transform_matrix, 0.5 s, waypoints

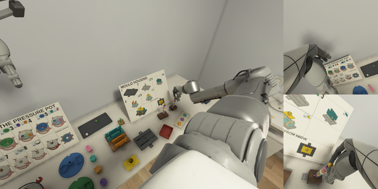R 347 -808 123, 5 -2 -100, 79 -61 5, 2, tips 18 37 122, 19 63 123, 7 47 73, -11 44 65. L 594 -82 605, 0 0 -100, -100 0 0, 104, tips 9 10 133, 25 -112 135, 6 -113 135, -11 -113 131. Base. Camera 106 -71 803, 47 -59 -66, -78 -62 0
right matrix: 0.608 0.792 0.045 0.347 0.793 -0.608 -0.022 -0.808 0.010 0.049 -0.999 0.123; gripper: 0.002; thumb: 0.018 0.037 0.122; index: 0.019 0.063 0.123; middle: 0.007 0.047 0.073; ring: -0.011 0.044 0.065
left matrix: 0.000 -1.000 -0.002 0.594 -1.000 0.000 0.002 -0.082 -0.002 0.002 -1.000 0.605; gripper: 0.104; thumb: 0.009 0.010 0.133; index: 0.025 -0.112 0.135; middle: 0.006 -0.113 0.135; ring: -0.011 -0.113 0.131
base: 0.000 0.000 0.000

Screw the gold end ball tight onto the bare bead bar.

right matrix: 0.973 -0.230 -0.012 0.347 -0.230 -0.972 -0.051 -0.807 0.000 0.052 -0.999 0.123; gripper: 0.000; thumb: 0.018 0.046 0.119; index: 0.021 0.054 0.119; middle: 0.007 0.047 0.070; ring: -0.011 0.045 0.061
left matrix: 0.000 -1.000 -0.002 0.595 -1.000 0.000 0.002 -0.082 -0.002 0.002 -1.000 0.604
